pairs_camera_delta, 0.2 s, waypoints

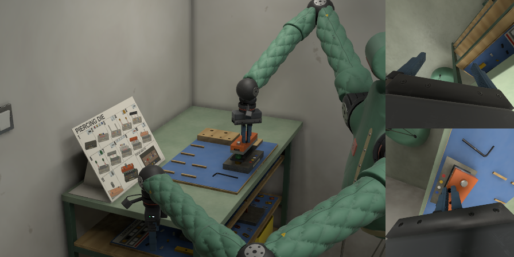R 213 44 2215, 1 94 35, -98 8 -20, 8. L -124 351 1792, 1 94 35, 0 -35 94, 110. Base. Camera 960, 0 -94 -35

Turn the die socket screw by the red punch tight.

R: position x=+1 y=-1 z=+0 rotation rx=+0.1 ry=+27.1 rz=+10.2 grip=-8 | L: position x=+0 y=+0 z=+0 rotation rx=+0.1 ry=+0.0 rz=+0.0 | base forward=+0 left=+0 turn_left=+0.0
